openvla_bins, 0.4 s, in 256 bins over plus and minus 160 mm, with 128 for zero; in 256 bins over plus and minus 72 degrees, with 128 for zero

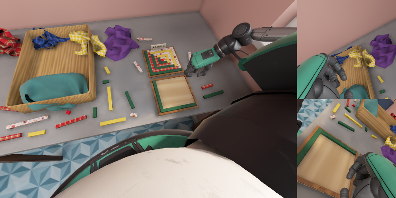R 208 -105 575, -3 44 90, -99 8 -7, 9, tips 18 30 107, 18 65 108, 6 43 74, -10 40 66, -22 39 59. L -167 -221 234, -3 43 90, 46 81 -37, 12, tips 17 -27 107, 18 -64 108, 6 -43 75, -10 -40 66, -21 -39 59. Base. Head -27 61. Camera 549, 3 -43 -90

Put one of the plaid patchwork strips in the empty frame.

128 128 128 128 128 128 26 128 128 128 128 128 128 128 128 128 128 128 128 128 128 128 116 132 136 123 131 130 23 128 126 128 127 128 128 128 128 127 128 128 127 128 128 128 128 128 128 128 128
